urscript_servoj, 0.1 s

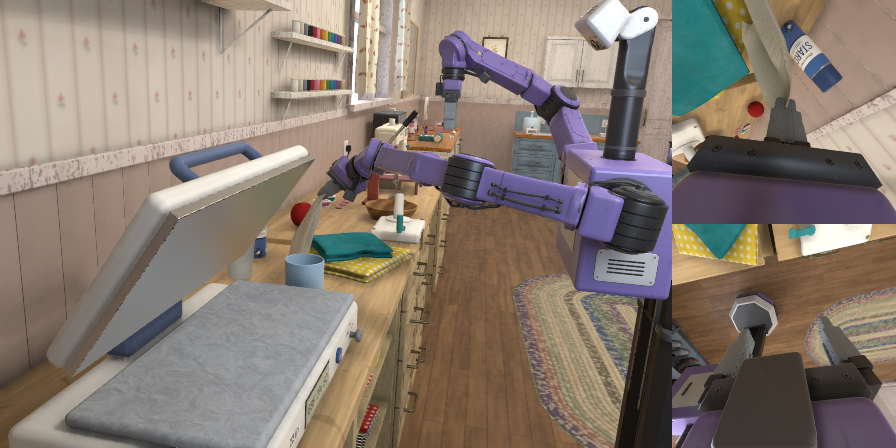R joints 170 56 37 87 64 148 138, 420 -408 390, 0 0 -100, 0 -100 0, 94. L joints 99 -9 81 46 -98 -46 -3, 720 -166 209, 73 -41 -55, 67 27 69, 3. Torso joints 671. Camera 336 1329 505, 22 -95 -24, -97 -24 4
servoj([2.9592, 0.9854, 0.6521, 1.5109, 1.1229, 2.5812, 2.4064]) # right
rq_move(0) # right
servoj([1.7240, -0.1566, 1.4150, 0.8008, -1.7068, -0.8064, -0.0487]) # left
rq_move(248) # left
set_torso([0.671])

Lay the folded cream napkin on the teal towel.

servoj([2.9586, 0.9863, 0.6528, 1.5121, 1.1227, 2.5803, 2.4078]) # right
servoj([1.7478, -0.1632, 1.3538, 0.9565, -1.8453, -0.8707, 0.2373]) # left
rq_move(255) # left
